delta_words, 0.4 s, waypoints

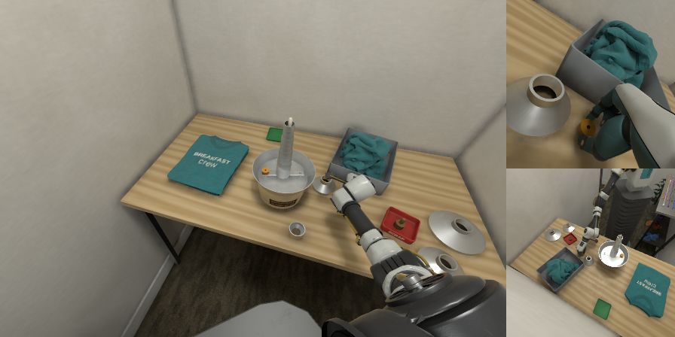R 381 729 572, -1 99 16, 50 -13 86, 11, tips 15 27 124, 15 64 126, 7 44 69, -10 40 61, -21 40 55. Base. Head -23 46. Camera 751, 0 72 70, 100 0 0

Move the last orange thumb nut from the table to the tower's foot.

R up 37 away 1 tipaway 0 close 11t502520494i504481493m500500496r500501496l500500498 B500500500 E500500
